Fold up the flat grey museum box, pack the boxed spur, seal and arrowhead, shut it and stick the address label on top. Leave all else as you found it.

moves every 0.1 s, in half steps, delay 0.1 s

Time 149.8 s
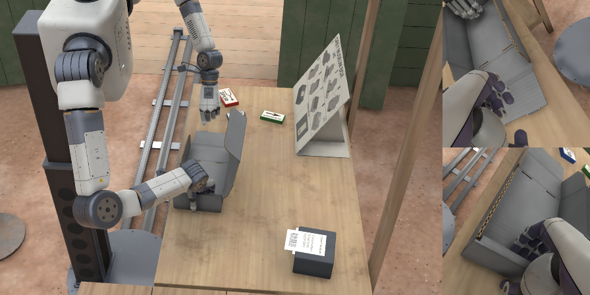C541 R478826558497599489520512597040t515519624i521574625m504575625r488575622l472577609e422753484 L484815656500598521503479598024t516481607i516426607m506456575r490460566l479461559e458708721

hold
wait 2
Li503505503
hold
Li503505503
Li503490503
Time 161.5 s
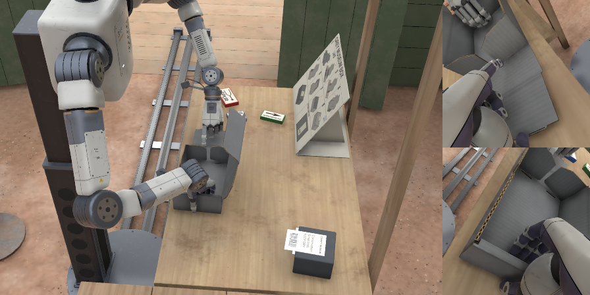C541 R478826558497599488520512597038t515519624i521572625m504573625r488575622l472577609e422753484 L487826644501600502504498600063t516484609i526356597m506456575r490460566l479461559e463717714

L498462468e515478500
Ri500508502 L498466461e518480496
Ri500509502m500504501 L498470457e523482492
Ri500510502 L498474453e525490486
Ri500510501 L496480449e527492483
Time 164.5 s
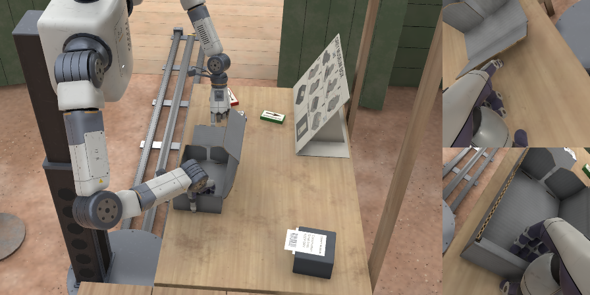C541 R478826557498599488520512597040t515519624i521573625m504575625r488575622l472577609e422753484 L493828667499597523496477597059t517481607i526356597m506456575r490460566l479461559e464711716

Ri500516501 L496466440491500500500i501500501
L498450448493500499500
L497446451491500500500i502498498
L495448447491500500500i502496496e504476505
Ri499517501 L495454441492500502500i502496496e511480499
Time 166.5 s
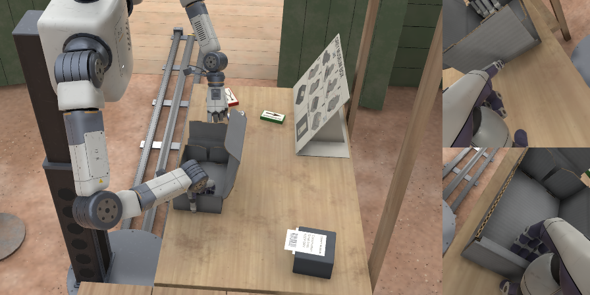C541 R478826557497599488520512597039t515519624i521575625m504573625r488575622l472577609e422753484 L490816651499600503494497600058t517481607i528359601m506456575r490460566l479461559e457710720

L501488497442490494500i499497496
Rm500501500 L503488492439490491500i499496495
L504488489436490490500e433566494
L504490489436490490500e434578482
L500492491436488490500e429594467
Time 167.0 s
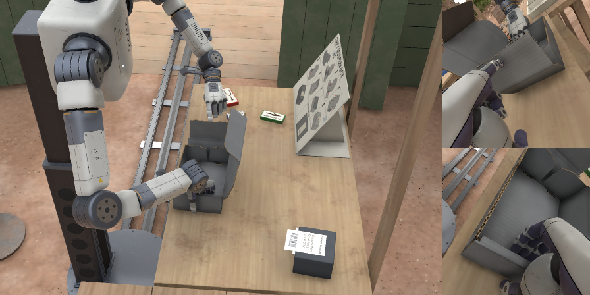C541 R478826557497599488520512597040t515519624i521575625m504574625r488575622l472577609e422753484 L490812648506590456488544589059t517481607i527356597m506456575r490460566l479461559e440724721

L499492489436488490500e429602451
Ri500516501 L498494490440490490500i500500501e439600440
L498498492459494493500e463570453
hold
Li500500499
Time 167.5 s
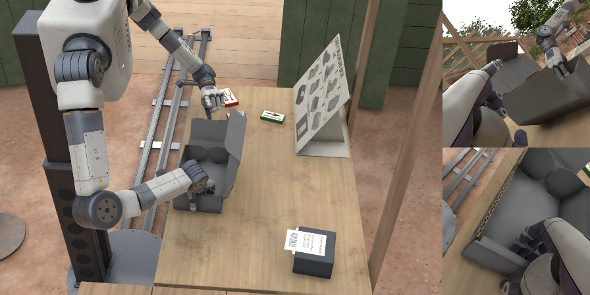C541 R478826557497599488520512597040t515519624i521575625m504574625r488575622l472577609e422753484 L489809646517562423487579561059t517481607i527356597m506456575r490460566l479461559e428742712

Li500498498
Li500499499
Rm500501500 Lt498500501i500501502
Ri500515502 Lt500504507i498511511m499499511r500500503l500500501
Lt500513515i496520519m498489532r499498527l501502514
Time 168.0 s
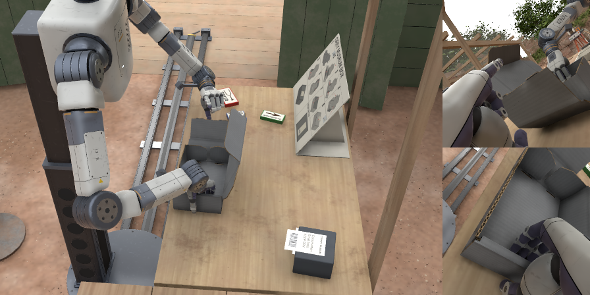C541 R478826557497599488520512597040t515519624i521575625m504574625r488575622l472577609e422753484 L489809645516562423487579560060t516481607i527356597m506456575r490460566l479461559e428742712

Lt500525516i495528522m498461547r497473551l499490538
Lt499527509i496527517m498441538r497445552l494458547
Li498519510m499448519r498436529l492438530
Lt500508499i499511505m500475503l494448507
Ri500516500 Lt500503499m501490499l499473495
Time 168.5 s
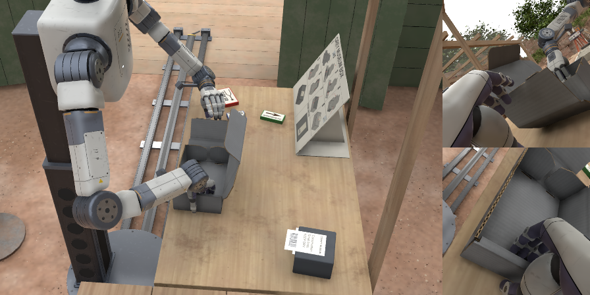C541 R478826557497599488520512597040t515519624i521574626m504575625r488575622l472577609e422753484 L489809645516562423487579560096t515510623i521391622m503399626r487404624l473415609e428742712

Lr500494498l500490496
Lm500496500
Ll500496498
hold
hold
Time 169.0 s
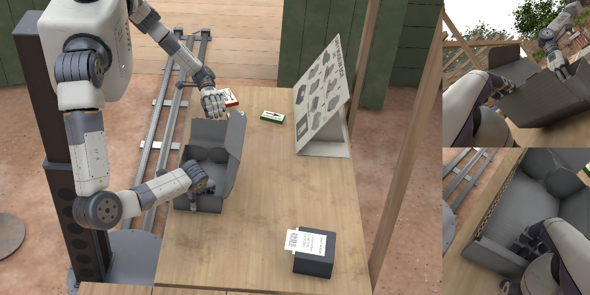C541 R478826557497599488520512597040t515519624i521575625m504575625r488575622l472577609e422753484 L489809645516562423487579560096t515512623i521394624m504393625r487393621l472397603e428742712

Rm500499500
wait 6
Rm500501500
hold
hold
hold
Ri499515502
hold
hold
hold
Ri500516501
hold
hold
hold
hold
hold
Ri500516500
hold
hold
hold
Ri500515501
hold
Rm500500501
hold
Ri500515502
hold
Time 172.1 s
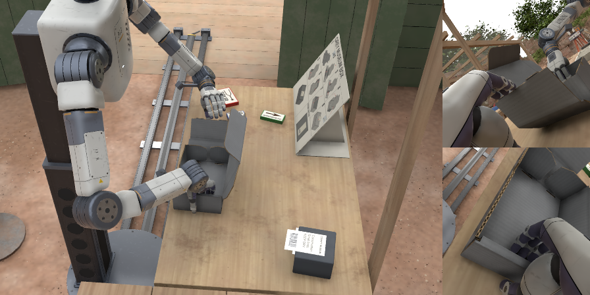C541 R478826557497599488520512597040t515519624i521575625m504574625r488575622l472577609e422753484 L489809645516562423487579560096t515512623i521394624m504393625r487393621l472395602e428742712

Rm500500501 L504502494t500486502i500507501m500509500r500509500l500506503
L500506476497508499500t500484502i500512501m500512500r500513500l500509505e503518483
L499510456496516500500t500490501i500514501m500512500r500513500e508534465
L500512443493524499500t500495500i500507500m500510500r500506500l500506503e516548449
L503510435493528499500t500497500i501506500m500505500r500505500l500503501e523550441
L502508424494532501500i501502500m501500500l500504502e529548438
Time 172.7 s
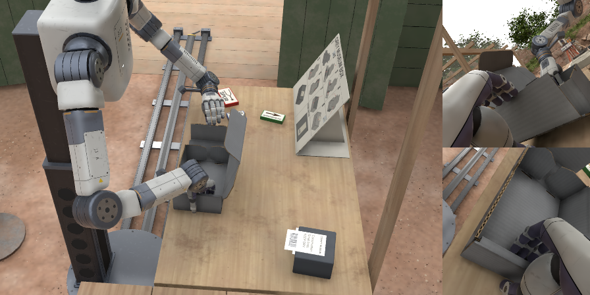C541 R478826557497599488520512597040t515519624i521574625m504574626r488575622l472577609e422753484 L488810636506558419496581558075t515498624i520406625m504409625r487408621l472406607e431750703

Rm499500500 L504504419498532501500t500491500i501506501m500501500e532540441
L502498420501524502500t501485500i500508501m500503500r500504500l500504501
L500492425503514501500i500509501
L497490433t500506500i500501500m500502500r500499500l500499500
Rm500501500 L496488440502502499500t499512500i500498500r500498500l500499500
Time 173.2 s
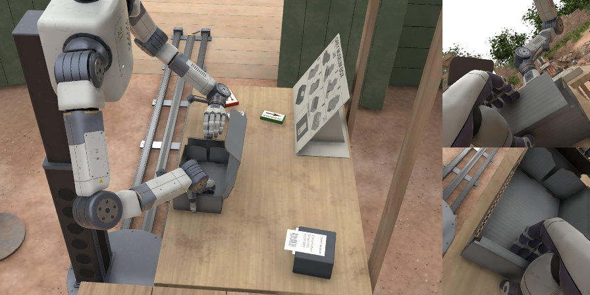C541 R478826557497599488520512597040t515519624i521574625m503574625r488575622l472577609e422753484 L487809618492557419505582557058t516485625i521413626m504411625r487412621l472411609e435756693

L496490449504500500500t499514499i500497499l500499500
L499494454509500500500t500505499m500499500l500499500
Rm501501500 L499498461519500498500t500501500
L500504467528500498500t500498500e507484521
L501506473536500497500
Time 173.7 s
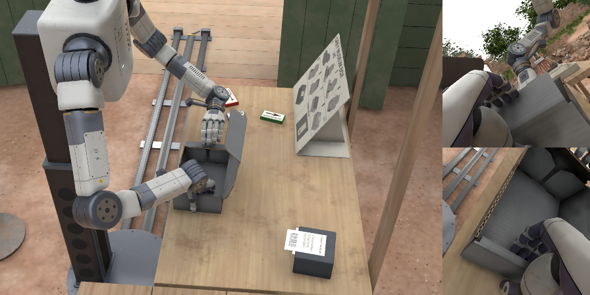C541 R478826557497599488520512597040t515519624i521574625m504575625r488575622l472577609e422753484 L486808608492566426506575566072t515497624i521410625m504410625r487410621l472409609e435756694

L502508481534500497500m500501500
L501506488523500498500
Rm500499500 Lt500498501
Lt501497501
Ri501516501
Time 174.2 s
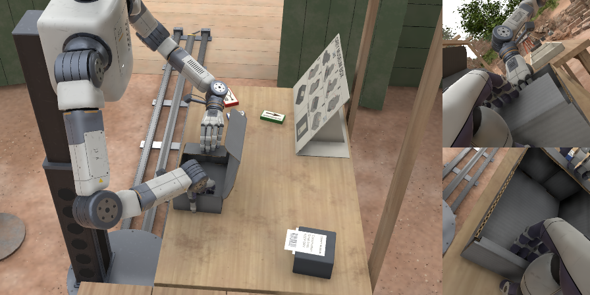C541 R478826557497599488520512597040t515519624i521574625m504574625r488575622l472577609e422753484 L486809606494578438507563578071t515497624i521410625m504410625r487410621l472409609e437752698

Lt501499500i500504500m500503500r500503500l500502500
L505506496503500501500i500507500m500505500r500506500l500505500
L505512496508500498500t500501500l500504500
Ri500516501 L505516497513500499500i500506500m500505500r500505500l500501499
L504518498515500500500i500506500m500505500r500505500l499498498
L504516500515500500500t500491500i500504500m500501500l499501498
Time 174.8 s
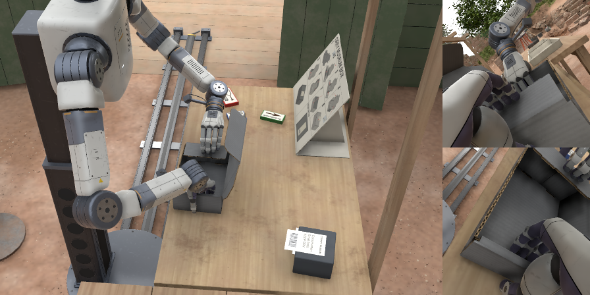C541 R478826557497599488520512597040t515519624i521575625m504574625r488575622l472577609e422753484 L486811606494581442508558581068t515498624i521417625m504414625r487417621l473418611e438752699

L504516500517500499500
L505516502517500499500t501491500i500503500m500501500r500502500l500502499
L503516501515500500500t500494500i500507500m500503500r500503500l500503500
Ri499516501 L503516503511500499500t500495500i500508500m500504500r500503500l500503500
L503516503t500495500i500508500m500504500r500504500l500504500
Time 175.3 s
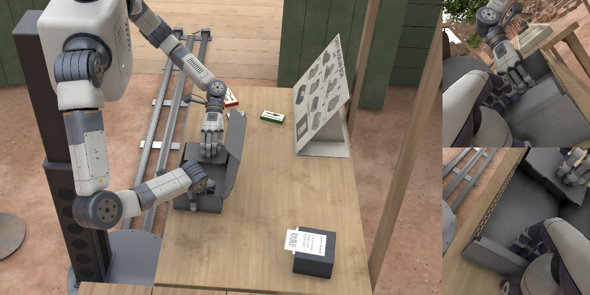C541 R478826557497599488520512597040t515519624i521575625m504574625r488575622l472577609e422753484 L486814607495588453508548587058t515490624i521419625m504416625r487421621l473419609e440750700

L504514505t500495500i500507500m500503500r500504500l500503500
L504514505t500494500m500503500r500504500l500503500
L504514505t500494500i500506500m500503500r500504500l500503500
L504514505t501494500i500506499m500504500r500504500l500504500
L504514505t501494500i500507499r500501500
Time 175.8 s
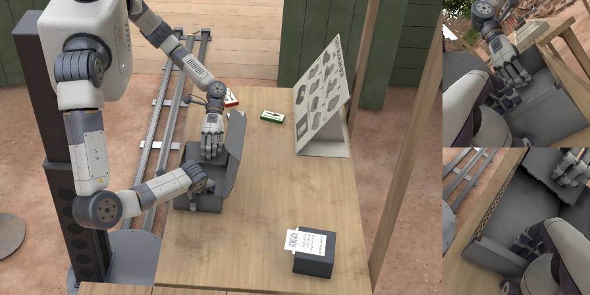C541 R478826557497599488520512597040t515519624i521575625m504574625r488575622l472577609e422753484 L486817608495589454508546589048t515486624i521424626m504421625r487426621l472424609e440750700

L503516507i500508499
Ri500515501 L504520509r500502500l500501500
L505522511r500502500
L505524511
Ri501515501 L503526512
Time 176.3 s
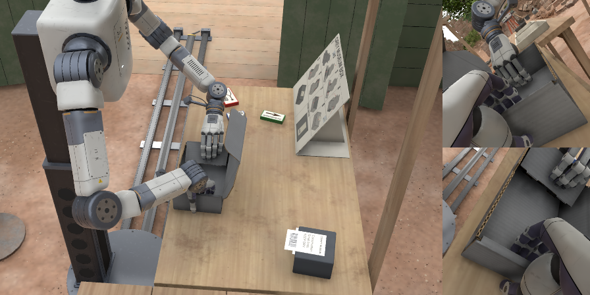C541 R478826557497599488520512597040t515519624i521575625m504574625r488575622l472577609e422753484 L486818609496588453509547588046t515482624i521422626m504421626r487424622l472428609e440751699

Ri501514501 L503526512t500498499r501503499
L505516511t500495499i500509499m500506499r500502499e505498502
L505508506t500494499i500508499m500505499r500501500
L503506503t500493499i500508499m500505499
Lt500493499i499509498m500504499
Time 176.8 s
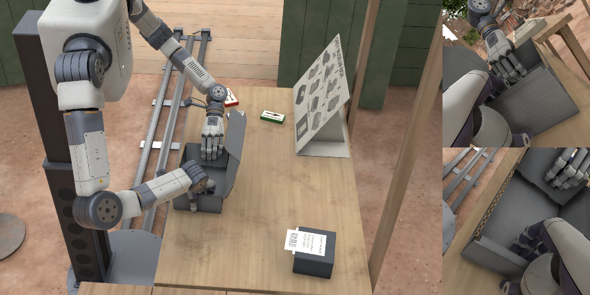C541 R478826557497599488520512597040t515519624i521575625m504574625r488575622l472577609e422753484 L486821610495589454509546588033t516476623i521429626m504427625r487426621l472427609e440751698

Ri500514501 Lt500493499i499510498m500505499r500502500
Lt500493499l500501500
R504502500500500500500i499514501 L504502500t501493498i500510498m500505499
Rm500501500 Lt501491498i500511498m500505500r500502500
Lt501490498i500512498m500505500l500501500
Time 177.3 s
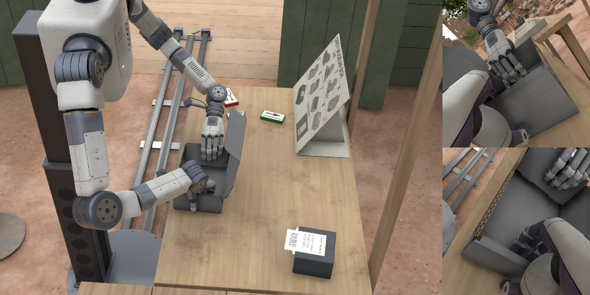C541 R479825557497599489520511597043t515519624i521581626m504574625r488575622l472577609e422753483 L486822610495589454509546589026t516472623i521432625m504430624r487428622l472428609e440751699

Ri500504500 Lt501488497m500505499r500502500l500501500
Ri500502500 Lt501486496i500512497m500505499r500503499
Ri500500501 Lt501484496i499513497m500506499l500501500
Ri500498500 L502502499t501483495l500501500
Ri500497500 Lt501482495i499513497
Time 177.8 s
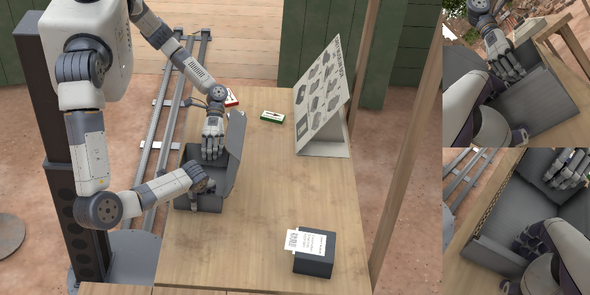C541 R479825557497599489520511597044t515519624i521583627m504575625r488575622l472577609e422753484 L487822610495589455509546589023t516471623i521434626m504433625r487431621l472429609e440751699

R499506498i500496500 Lt501480494i500514496m501507498r500501500l500501500
Ri500495500 Lt502479494i500515496l500501500
Ri500494499 Lt502479493i499516495m500508498r500502500
Ri500494499 Lt502478492i499517494m500508497l500502500
Ri500494499 Lt502477491i499518494m500509497r500502500
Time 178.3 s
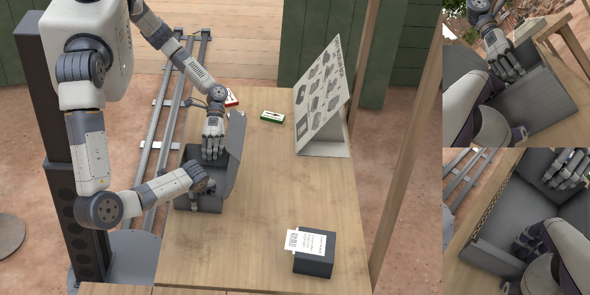C541 R479825557497599489520511597042t515519624i521578626m504575625r488575622l472577609e422753484 L487822610495589455508546589017t516468623i521437626m504435625r487432621l472430609e440751698

Ri500495499
Lt502476490i499517494m500508497r500502500l500502500
Ri499497500 Lt502475490i499517494r500502500
R499504498498500501500
R493516494494500501500i500501500 L501498506r501503500l501502500
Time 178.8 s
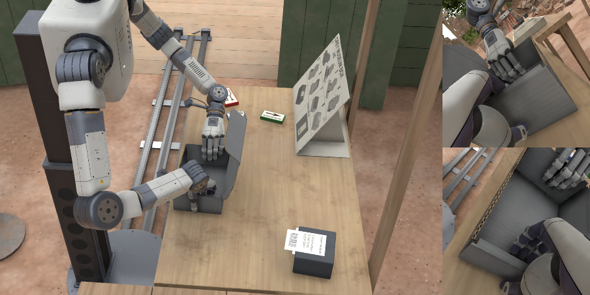C541 R479826557497599489520512597039t515519624i521572625m504575625r488575622l472577609e422753484 L487822610495589455509545589014t516467623i521439626m504437625r487434621l472431609e441751699

R490530489489500501500 L502496510497500499500
R490532487i501502501 L502496510
R490532487i501503501m499500501 L504498509
Li499518493m501508497r500503499l500502500
Ri501504502 L506500508
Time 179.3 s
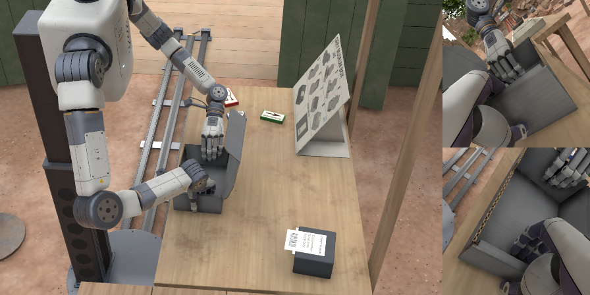C541 R479826557498599487521513597039t515519624i521572624m504574624r488575622l472577609e422753484 L486822610495589455509545589014t516466623i521438626m504437625r488435622l473431609e440751698

Ri501505502 L506504508
Rm499501502 L506506508
Ri501506503 L506512508
L506516508
Ri501507503 L506520508
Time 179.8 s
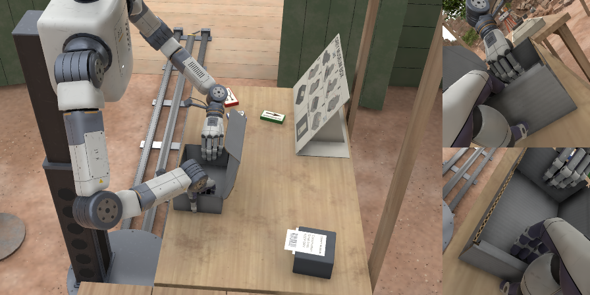C541 R479826557498599488521512597038t515519624i520571625m504574625r488575622l472577609e422753484 L486822610496589455510545589013t516466623i520439625m504438625r488436621l472431609e440751698

Ri502508502 L506524508
R491534486489500505500 L506526508
Rt501501500i502509501m500501501
hold
Ri503509501
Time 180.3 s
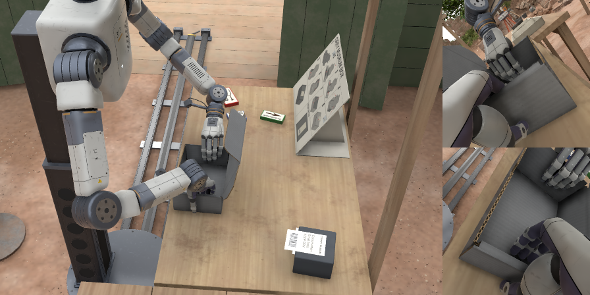C541 R479826557498599488521512597039t515519624i520572625m503574626r488575622l472577609e422753484 L486823610496589455510545589011t516465622i520440625m504439624r488437621l472431609e440752698

Ri503509502
Ri503510502m500501501
Rm500501501
Rt500501500i503511502 L505526506t501483494i500513496m500504498l500502500
L505528506t501488496i500510497m500503499
L505530506t500491498i500509498m500502500
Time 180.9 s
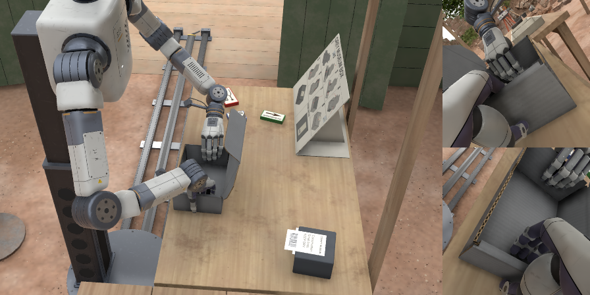C541 R479826557499599488521512597039t516520624i521573625m504575625r488575622l472577609e422753484 L486823610496590456510545589011t516465622i520440625m504439624r488437621l472431609e441751698

Rt499500500 L503534507t500493498i500508498r499500500l500501500
Ri503512501 L503536507t499494499i500507499m500501500
Rm500500501 L503538507t499495499
Rt500499500 Lt499496499i499507498l500501500
L503538507t499497500r501500500
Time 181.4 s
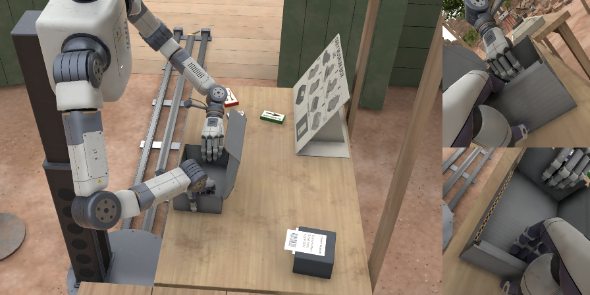C541 R479826557499599487522513597039t515520624i521573625m504575625r488575622l472577609e422753484 L487823610497589455510545589013t517466622i521438626m504438625r487436621l473430609e440752697

Ri503512502m500499501 Li499507498m500501499
L503538507t499498500l500501500
Ri503513502
Ll500501500
Rm499499500 Ll500501500
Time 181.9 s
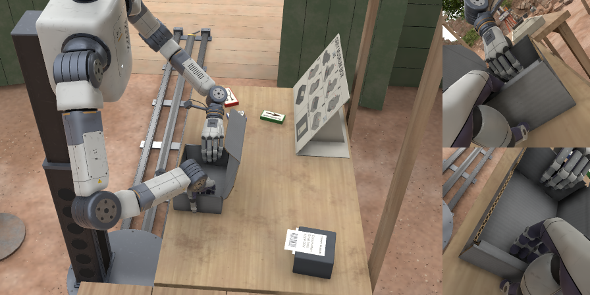C541 R479826557499599487522513597040t515519624i521573625m504575626r488575622l472577609e422753484 L487824610497589455510546588014t516467623i521438625m504438624r488436621l473428609e440752697

hold
Ri503514501m499498500 Lt499497500l500501500
hold
Rm500499500 Lt499498500i500506499l499500500
L504534509t499498500r500499500
L502536510t499499500
Rm501500500 L502536510i500506499m500500501l500501500
L502536510
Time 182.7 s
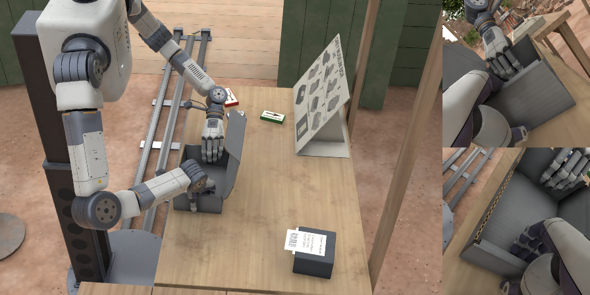C541 R479826557499599487522513597040t515519624i521574625m504574625r488575622l472577609e422753484 L487824610497589454510546588016t516469623i521436626m504438624r488435621l472426609e440753697

Ri503513502
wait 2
Rm500501500 L502528508t500491498i499511498m500502499
L501522506t501481494i499516496m500505498r500501500
L501518506t502474490i499520493m500506497r500502500l500503500
Ri502514502 L503514507
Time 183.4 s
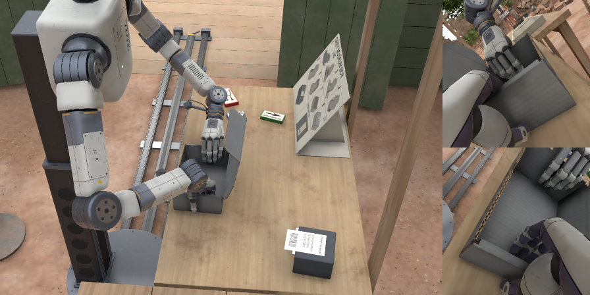C541 R479826557498599487522513597040t515519624i521574625m504574625r488575622l472577609e422753484 L487824610497589455509545589014t516469623i521439625m504440625r488436621l473427609e440753697

L502512508r500503499
L502512508496500502500i498514495
Lt503474490l500502500
hold
L503512507
Ri502515501
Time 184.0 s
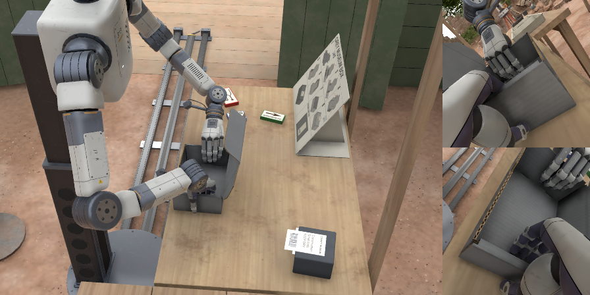C541 R479826557498599488521513597040t515519624i521574626m504575625r488575622l472577609e422753484 L487824610497590456509544589012t515468623i520442624m504441624r488438620l473428609e440752697

L503516507
L503520507
L503524507
L503528507
L503532507
Ri502514500 L503536507
hold
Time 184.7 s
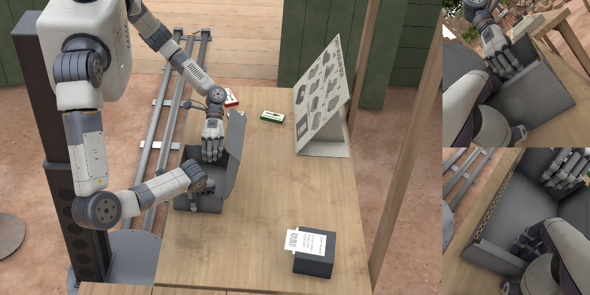C541 R479826557498599487522513597040t515519624i521574626m504575625r488575622l472577609e422753484 L487824610497590456509544589012t516468623i520442624m504441624r488438620l473428609e440752697

L503536507
hold
Ri502513502
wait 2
Rm499500501 L502526508t502481493i500510497m500502499
L502514508t501487496i500508498m500501500r500499501
Ri503513503 L503504507t501491497i500506499m500499500
